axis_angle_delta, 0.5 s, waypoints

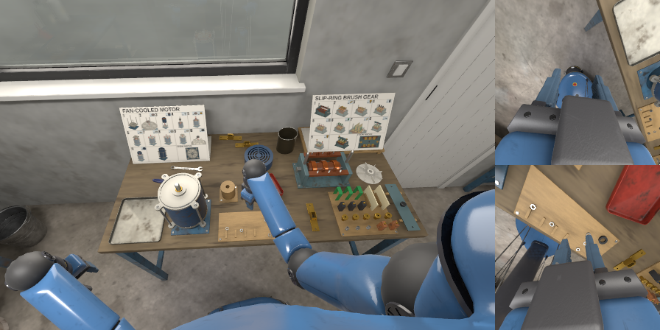R 501 -128 153, -1 0 -100, 63 -77 -1, 29. L 333 442 224, 13 12 -98, 67 -75 0, 58. Base. Head -13 53. Camera 103 -16 953, 59 -13 -80, -22 -98 0

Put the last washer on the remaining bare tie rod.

right position: -5.9 -6.4 -7.3; rotation: -0.01 -0.01 -1.00 35.9
left position: 0.0 0.0 0.0
base: 0.0 0.0 0.0
head: 0.1 -0.1
